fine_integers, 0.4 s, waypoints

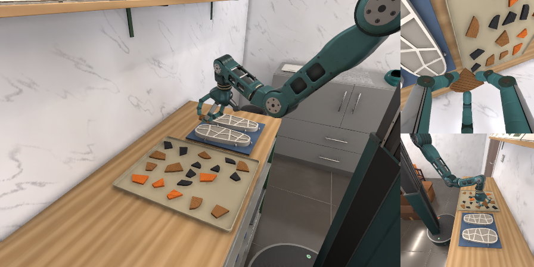R 489 -318 152, 52 8 -85, 74 46 50, 41, tips 0 -27 152, 24 14 152, -28 16 152. Base. Camera 416 602 622, 9 -85 -51, -99 -11 1
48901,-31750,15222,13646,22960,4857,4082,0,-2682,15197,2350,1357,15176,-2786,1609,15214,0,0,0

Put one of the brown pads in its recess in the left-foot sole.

49751,-36364,16907,7030,28546,2840,2589,0,-2012,14927,1568,925,14907,-1991,911,14900,8,0,2
